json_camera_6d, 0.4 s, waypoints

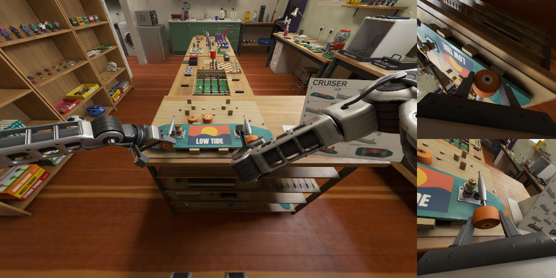R 171 16 535, 37 -26 89, 76 -46 -45, 53. L -160 20 531, 43 19 88, -87 36 35, 53. Base. Head 0 45. Camera 472, 0 -71 -71
{"right": {"position": [0.171, 0.016, 0.535], "rotation": [-0.527, -0.850, -0.028, 0.764, -0.459, -0.454], "gripper": 0.053}, "left": {"position": [-0.160, 0.020, 0.531], "rotation": [0.250, 0.912, -0.325, -0.866, 0.361, 0.346], "gripper": 0.053}, "base": [0.000, 0.000, 0.000], "head": [-0.002, 0.786]}

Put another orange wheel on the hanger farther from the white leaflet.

{"right": {"position": [0.170, -0.003, 0.553], "rotation": [-0.527, -0.849, -0.030, 0.764, -0.458, -0.455], "gripper": 0.048}, "left": {"position": [-0.160, 0.002, 0.550], "rotation": [0.250, 0.912, -0.325, -0.866, 0.361, 0.346], "gripper": 0.049}, "base": [0.000, 0.000, 0.000], "head": [-0.004, 0.784]}
